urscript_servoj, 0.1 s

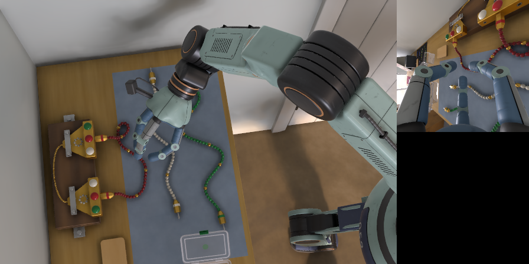R joints 43 44 95 74 67 38, 499 -224 74, 57 60 -57, -38 -42 -82, 26, tips 0 -21 147, 18 11 146, -19 11 147. Torso joints 227. Base. Camera 429 124 1299, -4 -29 -96, -99 10 1
servoj([0.7571, 0.7597, 1.6497, 1.2836, 1.1744, 0.6620])
rq_move(208)
set_thumb([0.000, -0.021, 0.147])
set_index([0.018, 0.011, 0.146])
set_middle([-0.019, 0.011, 0.147])
set_torso([0.227])
set_base([0.000, 0.000, 0.0000])

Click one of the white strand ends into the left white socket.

servoj([0.7321, 0.7994, 1.5321, 1.0695, 1.3042, 0.6582])
set_thumb([0.000, -0.022, 0.147])
set_middle([-0.018, 0.010, 0.147])
set_base([0.000, 0.000, 0.0003])
